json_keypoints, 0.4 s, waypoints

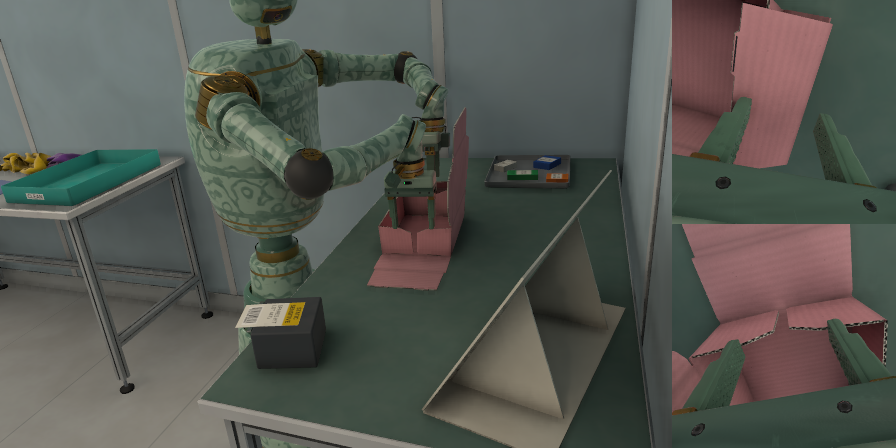R 439 -132 85, 1 -1 -100, -100 -2 -1, 75. L 436 148 108, -1 -12 -99, -1 99 -12, 57. Base. Camera 726 -1304 595, -35 86 -38, 94 33 -12
{"right": {"points": [438.4, -131.6, 205.4, 486.7, -131.4, 85.7, 391.9, -133.3, 85.1]}, "left": {"points": [436.9, 163.1, 227.5, 435.7, 186.4, 103.7, 436.9, 110.0, 113.3]}, "base": [0.0, 0.0, 0.000]}

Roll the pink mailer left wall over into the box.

{"right": {"points": [439.2, -132.3, 198.0, 486.9, -132.3, 78.0, 391.5, -134.1, 78.1]}, "left": {"points": [437.0, 182.7, 201.4, 436.8, 185.9, 70.1, 438.1, 87.4, 111.0]}, "base": [-0.1, 0.0, 0.000]}
